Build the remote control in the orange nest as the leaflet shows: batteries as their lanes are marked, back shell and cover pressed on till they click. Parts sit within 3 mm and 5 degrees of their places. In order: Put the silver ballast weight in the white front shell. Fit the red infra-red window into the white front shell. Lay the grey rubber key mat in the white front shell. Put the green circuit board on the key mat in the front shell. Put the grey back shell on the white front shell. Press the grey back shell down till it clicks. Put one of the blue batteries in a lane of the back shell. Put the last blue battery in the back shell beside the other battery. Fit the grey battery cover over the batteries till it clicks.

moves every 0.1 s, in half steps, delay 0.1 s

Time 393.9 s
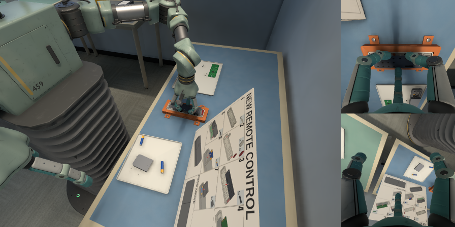C549 R437578276500600500539500592142t500418647i571541647m429541647e390544231 L509639380500600500402500483040t500527645i524488645m475486646e493563446

Lt500501500i498499500m503502499
Li499499500m503501499
Li498500499m504502499
Lt500499500i497500499m505502499
hold
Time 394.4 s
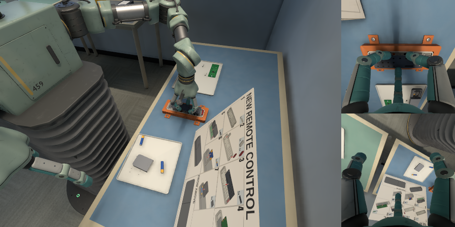C549 R437578276500600500539500592142t500418647i571541647m429541647e390544231 L509640380500600500402500483040t500528645i524488645m475486646e493563446

Lt500498500i496501499m505503498
Li497500499
Lt500499500m504502499
Lt500501500i499499500m503501499
Li500499500m502501499
Lt500502500i501498500m501500499
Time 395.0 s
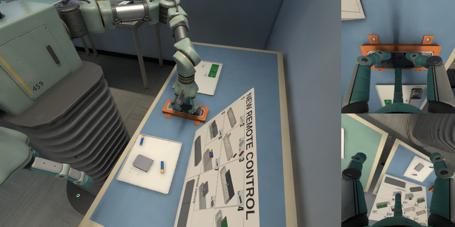C549 R437578276500600500539500592142t500418647i571541647m429541647e390544231 L509640380500600500402500483040t500528646i524487645m475486646e493563446

hold
Lt500499500i498500500m503502499
Lt500495499i494503498m507504498
L500500500503502499500
L500502500505502498500t500495499i494503498m508504498
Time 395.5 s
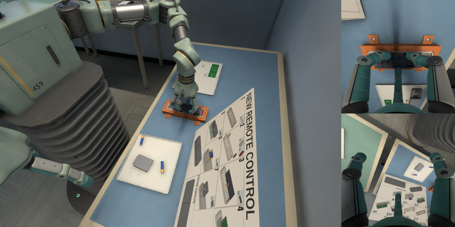C549 R437578276500600500539500592142t500418647i571541647m429541647e390544231 L509640380500600501401500483039t500527646i524488645m475486646e493563446

L498504499508502498500t500497499i495501499m507504498
L497504501508500498500t500499500i497500500m505503499
L497504501i499499500m504502499
L499504502t500501500i500498500m503502499
L499506502m502501499
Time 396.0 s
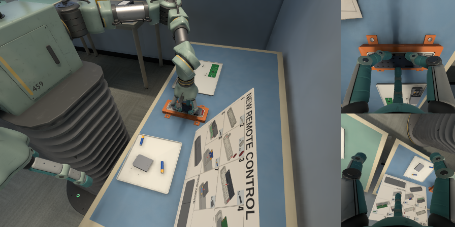C549 R437578276500600500539500592142t500418647i571541647m429541647e390544231 L509641380501600506401502483039t500527646i523489645m475485646e494563443

L497506501t500502501i501497501m501501500
L497506501
L497504501t500502501i503498501m498499501
hold
L499502502
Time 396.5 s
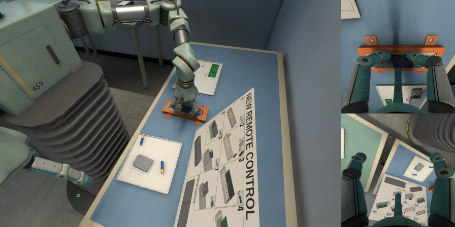C549 R437577276500600500539500592142t500418647i571541647m429541647e390544231 L509642380501600506401502483041t500529646i524486646m476486646e494563443

Lt500501500
Lt500505500i506497501m494497501
Lt500507500i508495501m492496501
Lt500507500i508495501m492495500
Lt500505500i508495501
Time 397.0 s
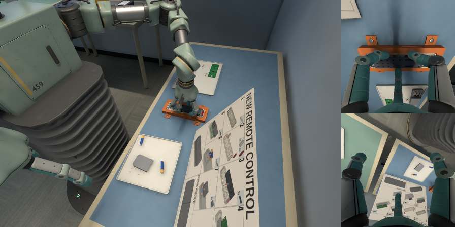C549 R437578276500600500539500592142t500418647i571541647m429541647e390544231 L509642380501600505401502483053t500535646i528484646m469482647e494563443

Lm500499500
L497498501t500499500i506496501m502501500
L497494501t500497500i506497502
L497484501
L497476501i503499501m501501500
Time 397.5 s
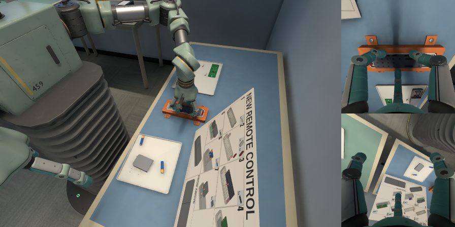C549 R437578276500600500539500592142t500418647i571541647m429541647e390544231 L509642380501600505401502483058t500535646i535480647m469482647e494563443

L497466501i497502500
L499462502i495503499
L499466502
L499474502
L497484501
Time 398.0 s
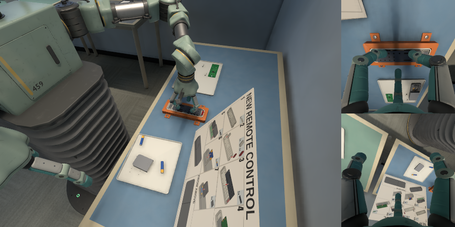C549 R437577276500600500539500592142t500418647i571541647m429541647e390544231 L509635380501600505401502484054t500534646i531482647m470483647e494559444

L497490501
hold
hold
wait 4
L500504504497502501500t500492500i493504500m507504500
L501508510t500489500i490506500m510506500
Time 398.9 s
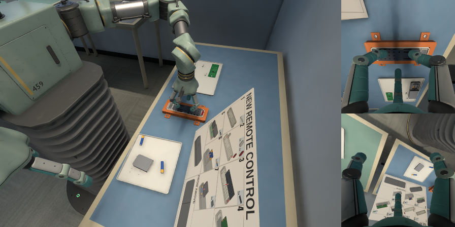C549 R437578276500600500539500592142t500418647i571541647m429541647e390544231 L509634380501600505401502484053t500534646i530483647m470483647e494558444

L504512514495500502500t500488500i489506500m510506500
L504514514495500502500t500488500i489506500m511506500
L502514513495500502500t500494500i494503500m506503500
L501514510496500500500t500495498i493504497m507504497
L501512507496500500500t500497500i497502500m503502500
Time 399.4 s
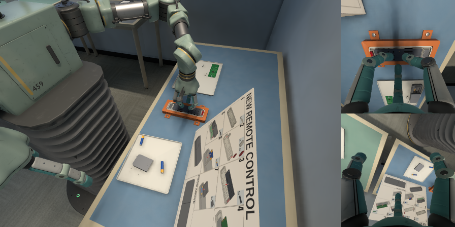C549 R437578276500600500539500592142t500418647i571541647m429541647e390544231 L510637382500600502401500484021t500518646i516490647m484490647e492561448

L500512504t500497499i495503498m505503498
L500510504t500492497i489506495m510506495
L499510502t500499500i499501500m501501500
L499508502t500496499i495503498m505503498
L497508501t500503502i504498503m496498503
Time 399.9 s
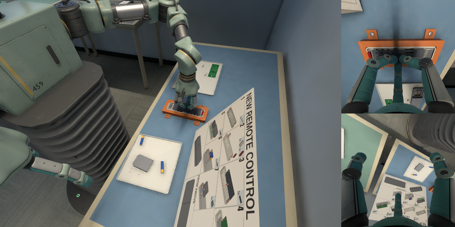C549 R437578276500600500539500592142t500418647i571541647m429541647e390544231 L510641383500600500401500484006t500512645i509495644m491495644e492563449

L497506501t500498499i497502499m503502499
L497504501t500503501i504498502m496498502
L499502502t500502502i503498502m497498502
Lt500502502
hold
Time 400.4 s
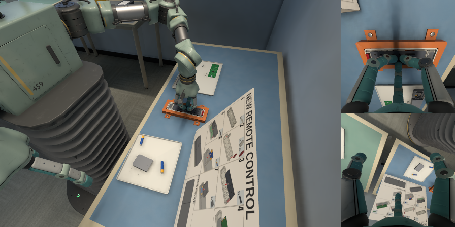C549 R437577276500600500539500592142t500418647i571541647m429541647e390544231 L510642383500600500401500484009t500513646i511494646m489494646e492564449

Lt500502501i502499501
L497502501
hold
L496502500
Lt500503501
L495500497t500503502i502498501
Li503498501
L495500497
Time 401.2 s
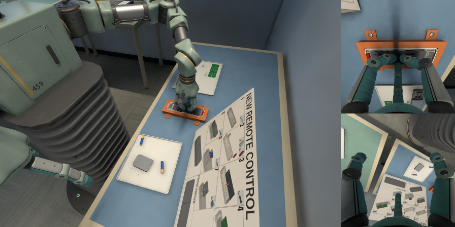C549 R437578276500600500539500592142t500418647i571541647m429541647e390544231 L510642383500600500401500484011t500513646i511493646m488493646e492564448

Lt500504501
L496502500
Lt500503501
L496498500i502500501
L496494503
L496484503i501501501
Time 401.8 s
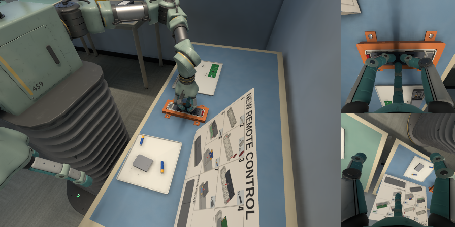C549 R437578276500600500539500592142t500418647i571541647m429541647e390544231 L509642382500600500401500484014t500515647i513492647m488493646e492564448

L500476504
L501468510t500498499i498501499
L505466516
L504466521
L504472521
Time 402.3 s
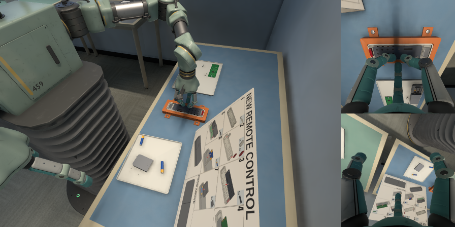C549 R437577276500600500539500592142t500418647i571541647m429541647e390544231 L510636385500600500401500484012t500514647i512493647m488493646e491560451

L503482515
hold
hold
hold
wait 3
L498504495
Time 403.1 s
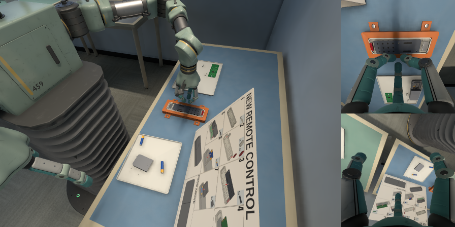C549 R437578276500600500539500592142t500418647i571541647m429541647e390544231 L511634387500600500401500484012t500514647i512493647m488493646e491559453

L499508490
L499514486
L499514486
L501516487
L500514488
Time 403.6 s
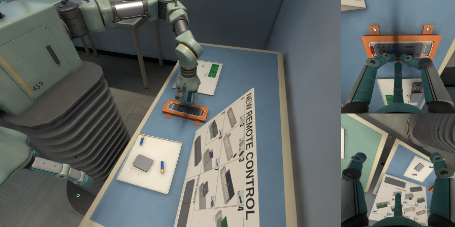C549 R437578276500600500539500592142t500418647i571541647m429541647e390544231 L511636384500600500401500484012t500514647i512493647m488493646e492561449

L498514492
L497512496
L498512499
L500510500
L498508499
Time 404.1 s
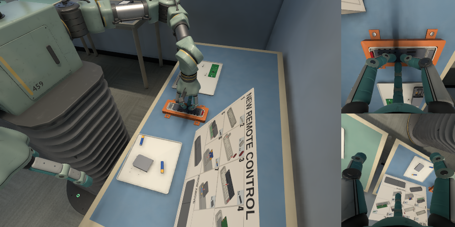C549 R437578276500600500539500592142t500418647i571541647m429541647e390544231 L511640382500600500401500484012t500514647i512493647m488493646e492563448

L497508501
L497506501
L499506502
hold
L499504502
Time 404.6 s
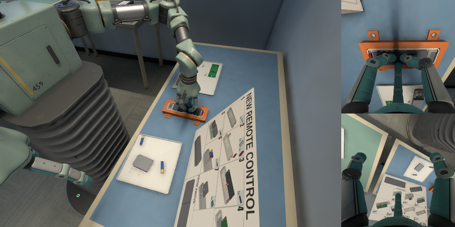C549 R437577276500600500539500592142t500418647i571541647m429541647e390544231 L511642382500600500401500484012t500514646i512493646m488493646e492564448

hold
hold
L497502501i500499501
hold
L497502498
Lt500501501i501499501
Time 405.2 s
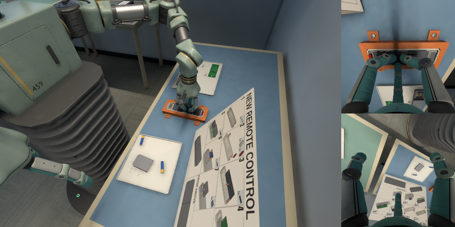C549 R437578276500600500539500592142t500418647i571541647m429541647e390544231 L511642382500600500401500484011t500513646i511493646m488493646e492564448

L495502497
hold
L494502499i503500501
L497498498i501500500
hold
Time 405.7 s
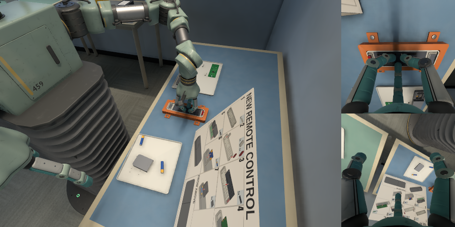C549 R437578276500600500539500592142t500418647i571541647m429541647e390544231 L510643382500600500401500484013t500514647i513493647m488493646e493564447

hold
L497498501
hold
L497500501
hold
L499500502
hold
L499494502
L497486501
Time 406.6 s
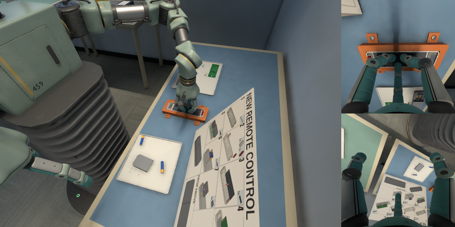C549 R437578276500600500539500592142t500418647i571541647m429541647e390544231 L510643382500600500401500484012t500514647i513493647m488493646e493564447

L499478502t500500499
L499472502
L501468510
L503466515
L506468522t500500501
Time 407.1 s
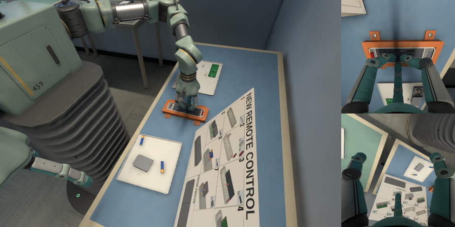C549 R437578276500600500539500592142t500418647i571541647m429541647e390544231 L511637383500600500401500484012t500514646i513493647m488493646e492561449

L506474522
L503482515
L501490507
hold
hold
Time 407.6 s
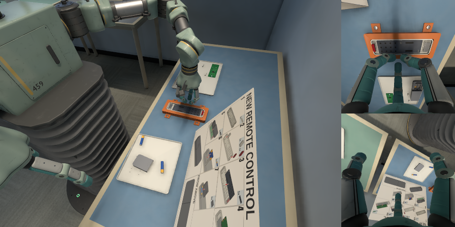C549 R437578276500600500539500592142t500418647i571541647m429541647e390544231 L512634386500600500401500484012t500514647i513493647m488493646e491559451

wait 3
Lt500503501i502499501m497498501
Lt500519505i517491505m483490505
Lt500541506i537479505m462478506
Lt500554501i543475502m452473501
Lt500546495i541476495m460477495
Lt500528493i527484493m474485493
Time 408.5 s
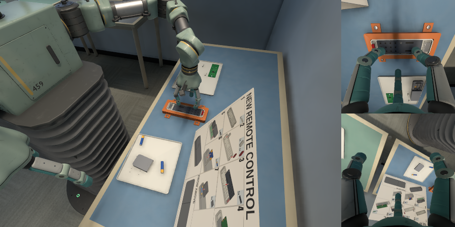C549 R437578276500600500539500592142t500418647i571541647m429541647e390544231 L512634386500600500401500484105t500563652i550471653m447470652e491559451

Lt500513496
Lt500505498
hold
hold
L502496508500496500500t500488500i492505500m508504500
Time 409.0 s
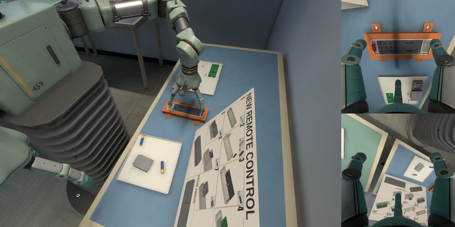C549 R437578276500600500539500592142t500418647i571541647m429541647e390544231 L512634386500600500401500484142t500582647i570459646m429459647e491559451

L506492517500492500500t500487500i489506500m511506500
L515488531500484500500t500489500i490506500m510506500
L521484544500476500500t500493500i490506500m509506500
L528484560500466500500t500494500i490506500m510506500
L535484573500460500500t500495500i490506500m510506500
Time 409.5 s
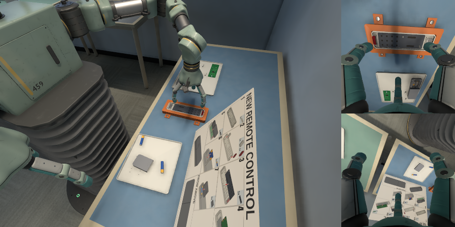C549 R437578276500600500539500592142t500418647i571541647m429541647e390544231 L515632392500600500404500473115t500567647i556468647m443467647e489558457

L540488580500454500500t500494500i490506500m510505500
L542490584500450500500t500493500i490506500m510506500
L543494586500446500500t500492500i490506500m510506500
L543496586500446500500t500492500i490506496m510506497
L543500586501444498500t500491499i490505492m510506492
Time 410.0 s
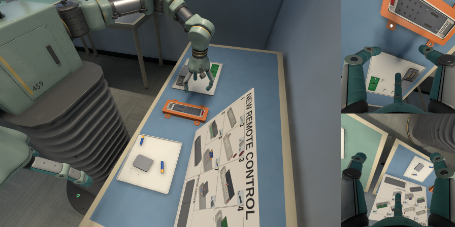C549 R437577276500600500539500592142t500418647i571541647m429541647e390544231 L525630410499600500421499438085t500556647i541477646m459476647e483558467

L541502585501444498500t500491500i495503495m504502497
L541504585501444498500t500490497i497501496m503502495
L541506585500446500500t500490494i500500499m501500500
L541508585500446500500t500497500i494503497m507504496
L541510585501446498500t500499499i500500499m501500499
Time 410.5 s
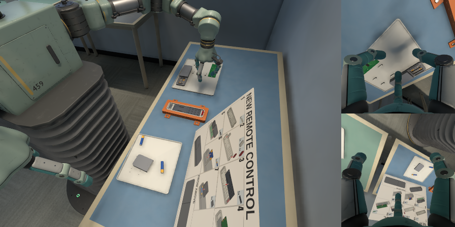C549 R437577276500600500539500592142t500418647i571541647m429541647e390544231 L535632430499600500456499410062t500541643i532481639m467481640e480560472

L542512584501446498500t500496498i499501500m501501500
L542514584501448498500t500490495i494504498m505503499
L542516581500450500500t500498496i502499501m498499500
L537516576501454498500
L533516564501462498500
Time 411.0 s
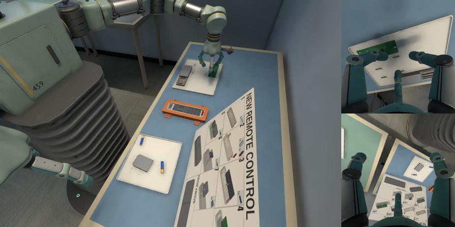C549 R437577276500600500539500592142t500418647i571541647m429541647e390544231 L546636449499600499496499400053t500536639i529483638m470483639e480563471

L527514554501470498500
L518510538500480500500
L510506526500486500500
L504502514
hold
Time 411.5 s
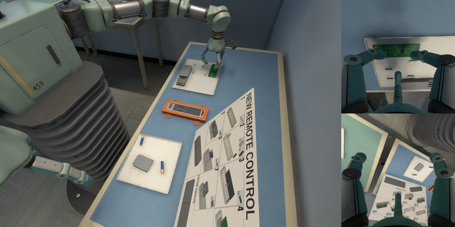C549 R437577276500600500539500592142t500418647i571541647m429541647e390544231 L551639460499600499516499401059t500538639i533481639m467481639e483565467

L498496499501500498500
hold
hold
hold
hold
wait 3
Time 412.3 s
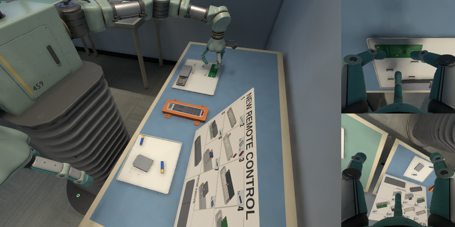C549 R437577276500600500539500592142t500418647i571541647m429541647e390544231 L552639460500600500517500401059t500538639i533481639m467481639e482565467

L497494498
hold
L497494498
L497496498
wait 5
L503506495
L510516494
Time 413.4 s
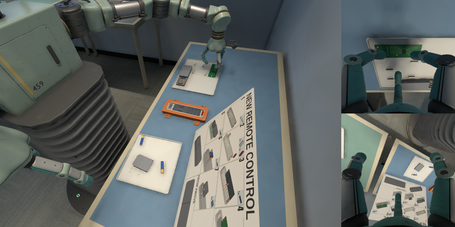C549 R437577276500600500539500592142t500418647i571541647m429541647e390544231 L552639460500600500517500401059t500538639i533481639m467481639e483565467

L514524492
L513526493
L507524495
L501520498
L496516500
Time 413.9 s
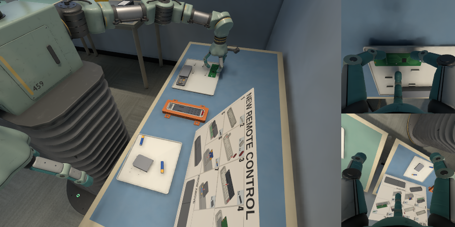C549 R437578276500600500539500592142t500418647i571541647m429541647e390544231 L555645459500600500517500401060t500538639i533481639m467481639e486569461

L496512500
L498508499
L498504499
L497500498
Lt500498498i499501498m501501498
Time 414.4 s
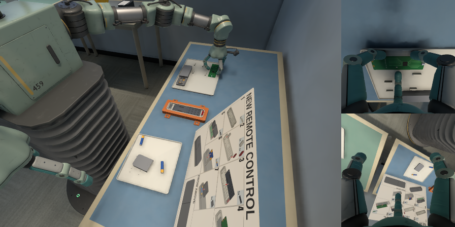C549 R437577276500600500539500592142t500418647i571541647m429541647e390544231 L555648459500600500517500401060t500538639i533481639m467481639e486571460

L496500500t500496499i496502499m504502499
L496502500t500496499i495503499m505503499
L497502498t500496499i495503499m505503499
L497502498
L497502498
Lt500499499m503502499
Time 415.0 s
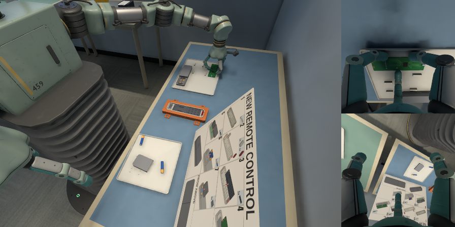C549 R437577276500600500539500592142t500418647i571541647m429541647e390544231 L555648459500600500517500401050t500533637i528484637m471483637e486571460

L497504498i497501499
L497506498
Lt500498499
Lt500497498i497501498m504502498
L497506498
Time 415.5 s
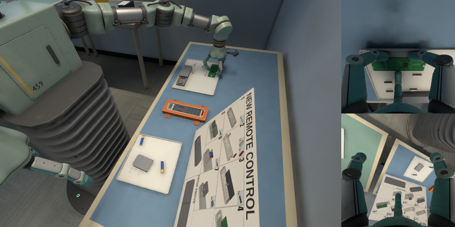C549 R437577276500600500539500592142t500418647i571541647m429541647e390544231 L555649459500600500517500401049t500532636i527485636m471483636e486571459

hold
Lt500498498i497501498m504503498
hold
hold
L496502500500498500500
L496498500
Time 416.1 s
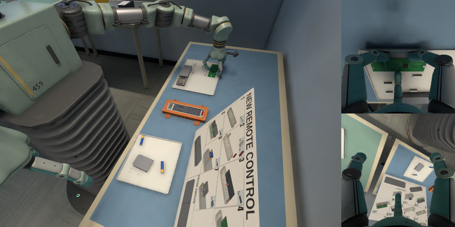C549 R437577276500600500539500592142t500418647i571541647m429541647e390544231 L555649459500600500517500401048t500532634i527486634m471483634e486572459

L497494498
L497486498
L497478501t500497498i497500498m505503498
L497470501
L496466500
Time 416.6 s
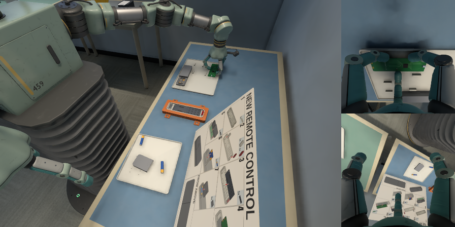C549 R437577276500600500539500592142t500418647i571541647m429541647e390544231 L555647459500600500518500402048t500532634i527486634m471483635e486570460

L497464498t500496498i496501498m506504496
L497464498
L497470498
L496476500
L496484500
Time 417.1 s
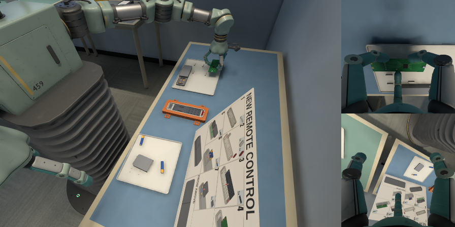C549 R437577276500600500539500592142t500418647i571541647m429541647e390544231 L555640459500600500518500402047t500531633i526486633m471482634e485566462

hold
hold
hold
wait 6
L488488484500494500500
L477480467500484500500
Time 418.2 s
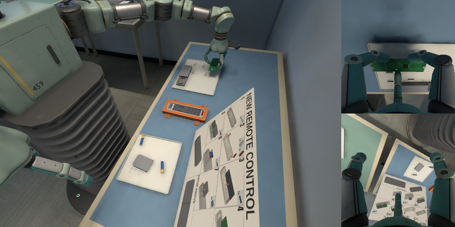C549 R437577276500600500539500592142t500418647i571541647m429541647e390544231 L555639458500600500518500402047t500531633i526486633m471482634e485566463

L460470436500466500500
L443466413500450500500
L431466390500434500500
L424472379500426500500
L421482371500420500500
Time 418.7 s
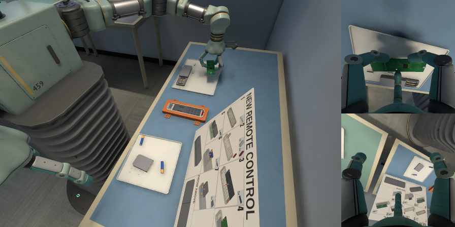C549 R437577276500600500539500592142t500418647i571541647m429541647e390544231 L544633441500600500550500414047t500531633i526486633m471482634e480562471

L421492371500416500500
L421500371499414502500
L421506371497416501500
L423514372497418501500
L424522374500420500500
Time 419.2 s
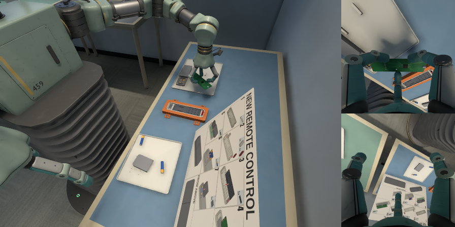C549 R437578276500600500539500592142t500418647i571541647m429541647e390544231 L526633411500600500592500462047t500531633i526486633m471482634e484566466

L426530383499426502500
L434534394500434500500
L449530419500450500500
L465522444500466500500
L482512471
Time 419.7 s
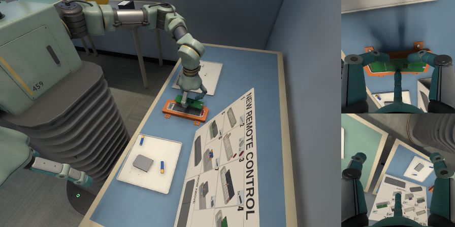C549 R437578276500600500539500592142t500418647i571541647m429541647e390544231 L512640387500600501599500512047t500531633i526486633m471482634e489575453

L490504490497494501500
hold
hold
L499498502500500500500
hold
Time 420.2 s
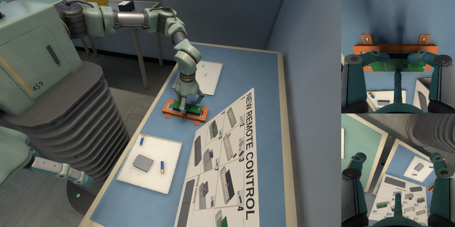C549 R437577276500600500539500592142t500418647i571541647m429541647e390544231 L510642385500600500599500517047t500531633i526486633m471482634e489576452

hold
L499498502
L501498503
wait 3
L497498501
hold
hold
L499500502496500503500
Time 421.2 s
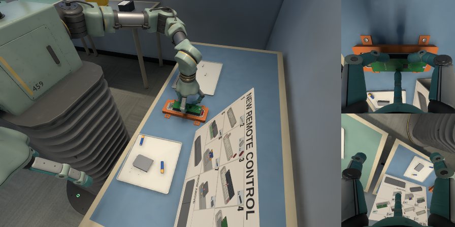C549 R437578276500600500539500592142t500418647i571541647m429541647e390544231 L510642385500600500599500517047t500531633i526486633m471482634e489576452

L498502503492500502500
L498504503491500504500
L496504503491500504500
L497506501
L497506501
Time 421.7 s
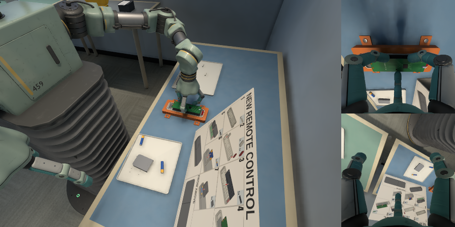C549 R437577276500600500539500592142t500418647i571541647m429541647e390544231 L510643385497600494599504517047t500531633i526486633m471482634e487577455

L497508501
L500506500
L500506500
L499504502
L497504501
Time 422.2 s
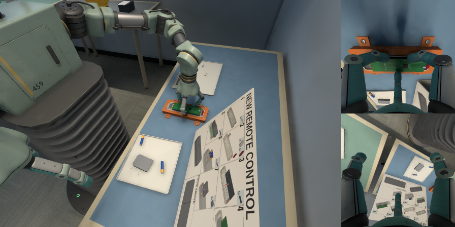C549 R437578276500600500539500592142t500418647i571541647m429541647e390544231 L510645385497600494599504517047t500531633i526486633m471482634e487579454

L497502501
hold
hold
Lt500498499i498500499m505504497
Lt500501501i501498501m502502499
L497496501t500503502i503497502m500501501
